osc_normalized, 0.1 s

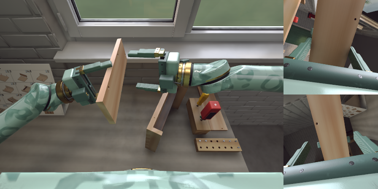R 392 14 419, 27 94 -19, -14 -15 -98, 110. L 372 86 410, 25 -96 12, 15 16 98, 89. Base. Head 0 55. Camera 108 0 704, 57 0 -82, 0 -100 0

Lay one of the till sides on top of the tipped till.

[0.005, 0.016, -0.005, 0.000, 0.000, 0.000, -0.99, 0.000, 0.000, 0.000, 0.000, 0.000, 0.000, -0.44, 0.000, 0.000, 0.000, 0.000, 0.000]
